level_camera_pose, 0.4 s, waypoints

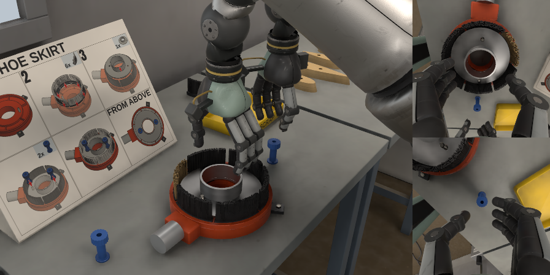R 147 479 859, 1 100 0, -38 0 92, 38, tips 0 -29 145, 23 27 146, 0 27 147, -23 27 147. L 28 470 719, -1 100 1, -77 -1 64, 89, tips 0 54 145, 23 -53 147, 0 -53 147, -23 -53 147. Base. Camera 593, 0 53 85, 100 0 0
R537620465501600500462500592038t500500500i500500500m500500500r500500500 L507617430499600501423499564089t500500500i500500500m500500500r500500500 B500500500

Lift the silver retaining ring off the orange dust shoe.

R537620465501600500462500592039 L507633429500600501423499564090m500501500
